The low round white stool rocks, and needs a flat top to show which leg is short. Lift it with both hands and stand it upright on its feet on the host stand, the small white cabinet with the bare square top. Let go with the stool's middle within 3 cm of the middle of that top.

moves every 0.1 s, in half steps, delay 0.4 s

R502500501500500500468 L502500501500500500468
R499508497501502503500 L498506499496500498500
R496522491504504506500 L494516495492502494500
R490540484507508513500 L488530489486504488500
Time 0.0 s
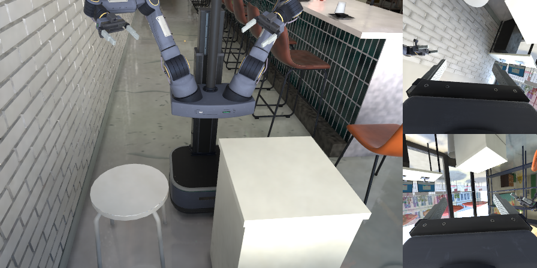C532 R427587565571542443563499578110e436566658 L556580573425547454563529428110e609567676

R486558479511512519500 L483542485481504484500
R481572477512514524500 L478552482477506479500
R475584478514514530500 L474556480474506476500
R469588482516512531500 L475560478473506475500
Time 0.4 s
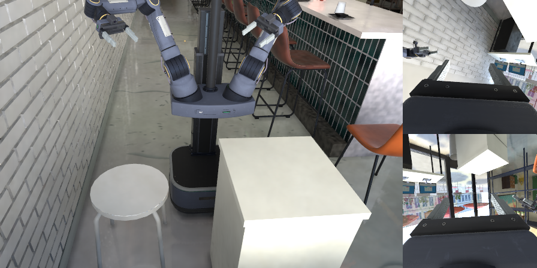C532 R426590564568545442564500576093e436566657 L555582572426547453563525426086e609567676

R464588486517508533500 L477558479473508475500
R459586492517504533500 L476558481473510473500
R459586497517502533500 L476558481473510473500
R456582502517500533500 L475556483473508473500
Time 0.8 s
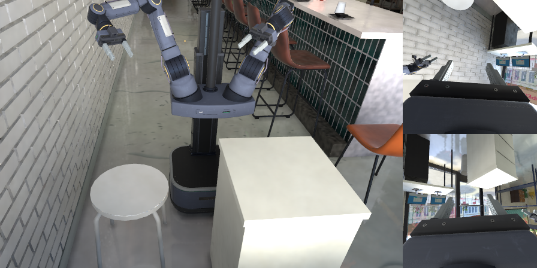C532 R422606559553561441571506570078e439563654 L550593568431550447562502421078e609567675

R454582506518496534500 L477556484473510473500
R455578508518494531500 L477552484475510474500
R453578512518492531500 L477552484476510472500
R452572516517490533500 L478550486476510472500
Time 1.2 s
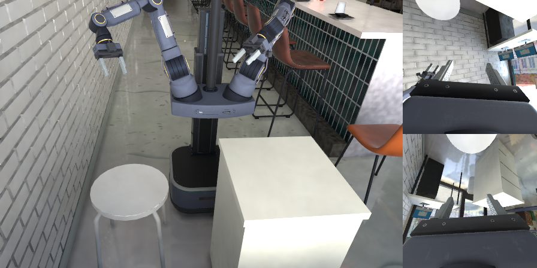C532 R413624558536578448570514570078e441560647 L545605564437552442554475420078e609565671

R452570518518486531500 L478550486476512472500
R453568521517486529500 L478548486476512472500
R452568523517484529500 L478550486476512472500
R456564525515482528500 L477546488478514473500
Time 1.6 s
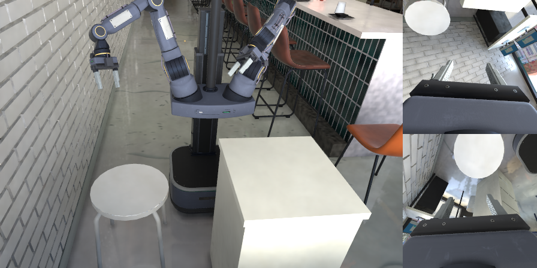C532 R404640560519590460563520575078e444558636 L540616560443553437541451423078e608563664

R460556525514482525500e506508440 L476540490479514476500
R459554526514482525500 L478540491479512476500
R461554527515478523500 L480540490480512474500e480494443
R459556531515476523500 L478542491479512471500
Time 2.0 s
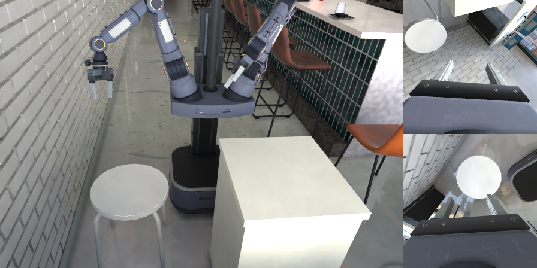C532 R394655564503596473549522584078e446558622 L535627557448553433522432430078e605559655

R461556532513474523500 L479542489479514471500
R464554531513474523500 L475540492479516471500
R466554532513472523500 L477538493479516471500
R468552531512472520500 L475538492479516471500
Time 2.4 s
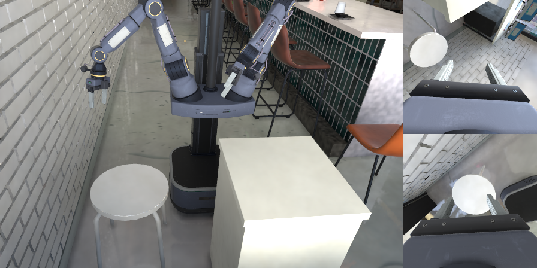C532 R385667569490598482532520592078e446560610 L530635555451552430502420440078e600557644

R470550532511472519500 L475536492478516473500
R473548531511470519500 L475534492478516473500
R476548533509470518500 L476534494478516473500
R479548532509468518500 L476534494479518471500
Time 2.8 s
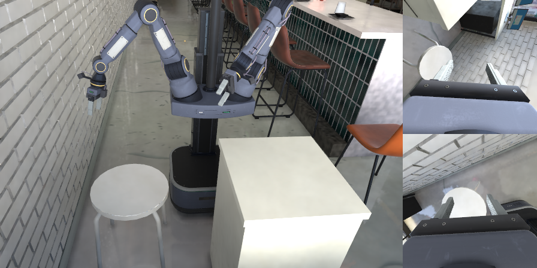C532 R378678575478597489511514598078e443565602 L525644552454551427479414453078e594557630

R482548531507468517500 L475532496481518472500
R487546529505468516500 L476530494480516474500
R489544530503468515500 L475530496478518473500
R494540529501466516500 L473530495478520473500
